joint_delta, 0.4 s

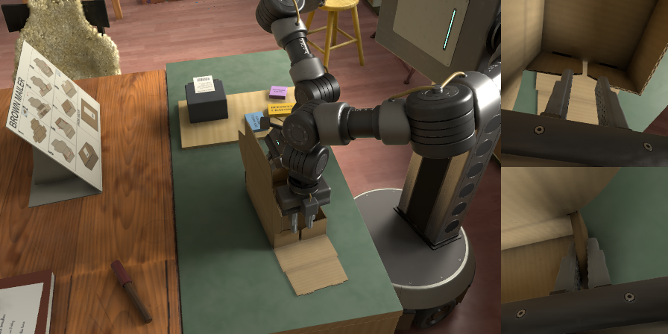R joints 90 -9 -124 89 -69 -37 20, 559 -14 803, 64 -8 -76, -13 -99 0, 9. L joints 93 21 -113 83 -69 6 56, 556 199 827, 1 0 -100, -99 11 -1, 28. Torso joints 686. Base. Camera 926 798 1670, -28 -67 -69, -91 42 -4

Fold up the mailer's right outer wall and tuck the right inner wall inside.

R476497486468532497470498 L489494493480505505487502 T498 B500500500
